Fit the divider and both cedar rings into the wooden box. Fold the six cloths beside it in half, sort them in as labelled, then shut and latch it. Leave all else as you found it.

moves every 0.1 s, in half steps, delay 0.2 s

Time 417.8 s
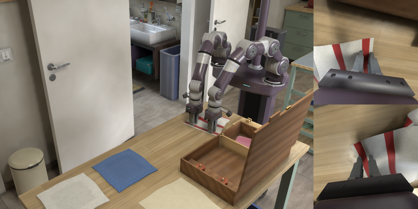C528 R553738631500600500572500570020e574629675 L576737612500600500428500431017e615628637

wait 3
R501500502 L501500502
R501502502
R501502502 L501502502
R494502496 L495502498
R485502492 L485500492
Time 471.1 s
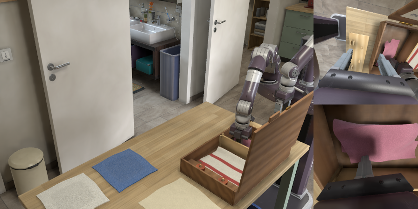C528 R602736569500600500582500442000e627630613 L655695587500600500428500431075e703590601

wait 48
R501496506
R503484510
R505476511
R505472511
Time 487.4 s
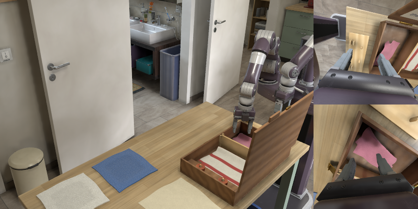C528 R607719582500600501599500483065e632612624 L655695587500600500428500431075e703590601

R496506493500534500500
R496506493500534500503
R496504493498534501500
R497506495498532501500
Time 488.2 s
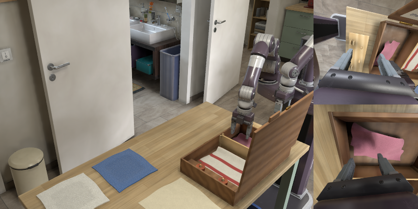C528 R605722578500600501578501438071e631616621 L655695587500600500428500431075e703590601

R496506493498534501500
R497504495498530501500
R499502498500518500500
hold
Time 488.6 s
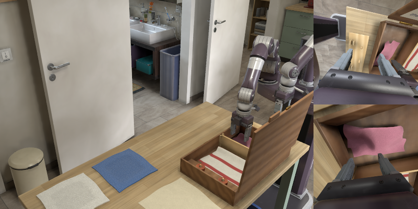C528 R604724576499600501560501420071e630618620 L655695587500600500428500431075e703590601

hold
R503498501498500501500
hold
hold
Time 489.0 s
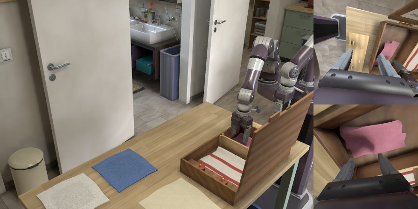C528 R604724576500600501556501417071e630618620 L655695587500600500428500431075e703590601

R503518501500500500503
R502538499500502500500
R502546499
R504542498500502500500
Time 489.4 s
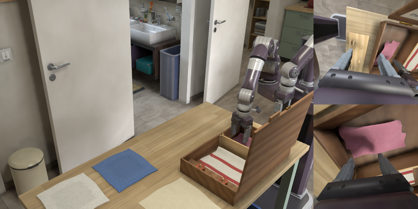C528 R604727576499600501556501417074e629621618 L655695587500600500428500431075e703590601

R504526500
hold
R501498502
hold
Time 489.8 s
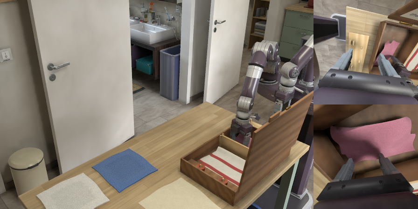C528 R604734576500600501555501416074e628625616 L655695587500600500428500431075e703590601

hold
R500502500
R500504500
R501506502
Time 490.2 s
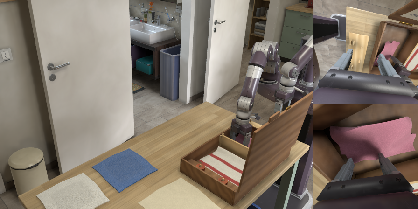C528 R604734576500600501555501416074e628625616 L655695587500600500428500431075e703590601

R502506504
R503508501
R503508501
R501506502
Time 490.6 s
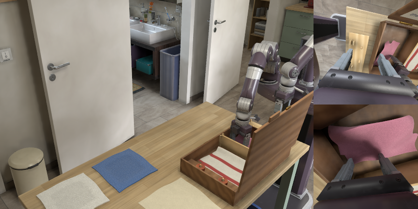C528 R604736576499600501555501416074e628626616 L655695587500600500428500431075e703590601

R501498502
R501498502500500500497
hold
hold
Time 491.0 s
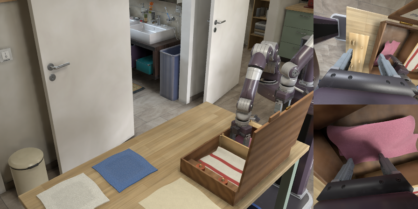C528 R604736576500600500555500416073e628626616 L655695587500600500428500431075e703590601

hold
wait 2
R501502502500500500503
hold
R501502502
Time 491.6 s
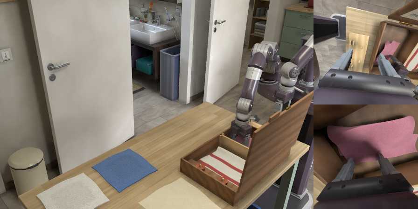C528 R604736576500600500555500416071e628626616 L655695587500600500428500431075e703590601

R501504502501500502497
hold
hold
hold
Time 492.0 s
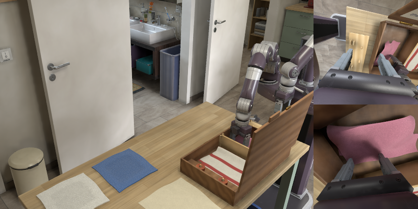C528 R604736576500600500555500416071e628626616 L655695587500600500428500431075e703590601

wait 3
R502504504500502500503
hold
R501504502499500498500
hold
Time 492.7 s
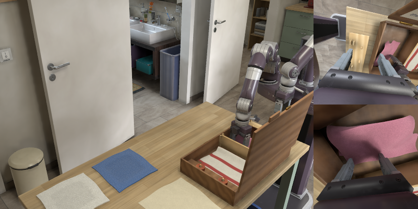C528 R604736576500600499554499416074e628626616 L655695587500600500428500431075e703590601

R503504501498500501497
R503504501498500501490
hold
R501502502499500498509
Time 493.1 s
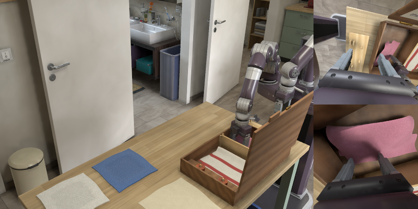C528 R605736575500600499554499416064e628626616 L655695587500600500428500431075e703590601

R501504502
hold
hold
hold
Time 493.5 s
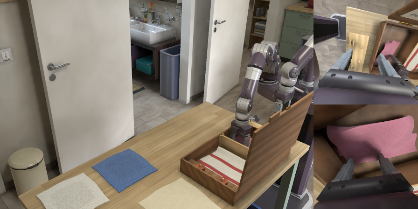C528 R605736575501600499554499416073e627626616 L655695587500600500428500431075e703590601

hold
hold
R501504502500500500500
R501504502501500502500
hold
R501504502498500501494
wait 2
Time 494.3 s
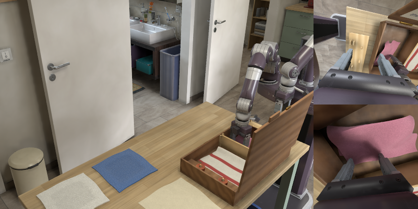C528 R605736575500600500555499416073e628626616 L655695587500600500428500431075e703590601

hold
R501504502500500500493
hold
hold
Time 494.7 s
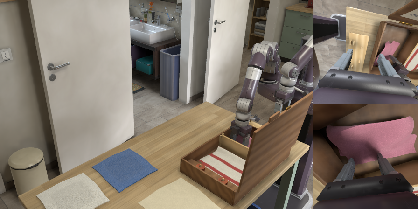C528 R604736575500600499554499416060e628626616 L655695587500600500428500431075e703590601

R501506502
R501506502500500500494
R501504502
hold
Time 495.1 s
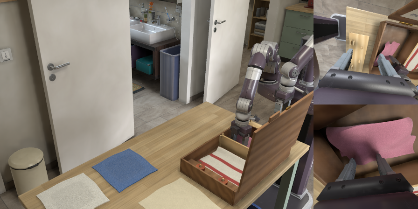C528 R604736575501600499555499416055e627626616 L655695587500600500428500431075e703590601

hold
R502504504500500500493
hold
hold
hold
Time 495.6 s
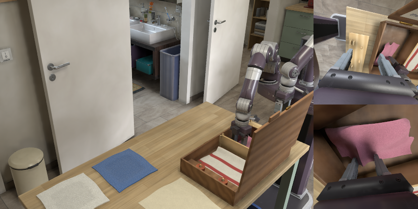C528 R604736575501600499554499416048e627626616 L655695587500600500428500431075e703590601

R502506504501500502494
hold
hold
R499504503500500500500
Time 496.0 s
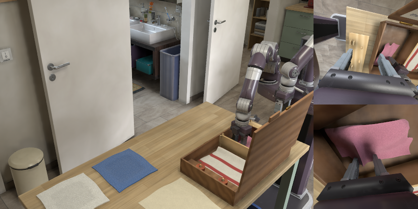C528 R605736575500600499554499416042e628626616 L655695587500600500428500431075e703590601

R500504504500500500494
hold
R502506504
hold
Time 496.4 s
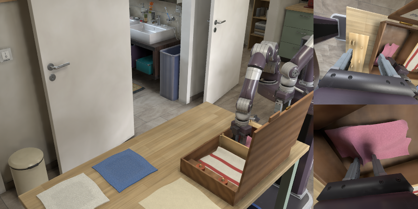C528 R604736575501600499554499416037e627626616 L655695587500600500428500431075e703590601

R502504504501500502493
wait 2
R502506504
R502506504500500500494
hold
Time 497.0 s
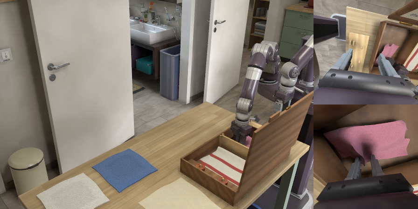C528 R604736575500600499554499416030e628626616 L655695587500600500428500431075e703590601

hold
R500504504
R500504504502500499493
hold
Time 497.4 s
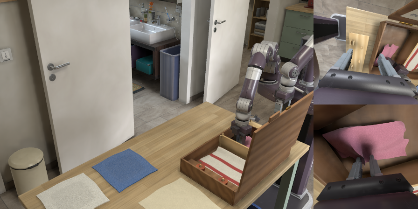C528 R605736575500600499554499416025e628626616 L655695587500600500428500431075e703590601

R501506502501500502493
hold
R501504502500500500493
R501504502500500500500
